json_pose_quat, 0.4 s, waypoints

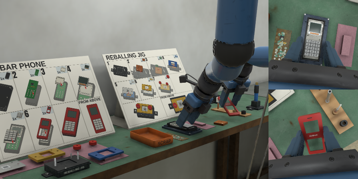R 517 -269 66, 48 -15 -87, -29 -96 0, 47. L 487 -10 36, 53 7 -84, 12 -99 0, 52. Base. Camera -501 931 406, 80 -58 -18, -59 -81 0
{"right": {"position": [0.517, -0.269, 0.066], "rotation": [0.038, 0.955, -0.144, 0.255], "gripper": 0.047}, "left": {"position": [0.487, -0.010, 0.036], "rotation": [0.018, -0.958, -0.059, -0.280], "gripper": 0.052}, "base": [0.000, 0.000, 0.000]}

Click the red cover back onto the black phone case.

{"right": {"position": [0.517, -0.266, 0.065], "rotation": [0.036, 0.957, -0.144, 0.251], "gripper": 0.036}, "left": {"position": [0.487, -0.010, 0.042]}}
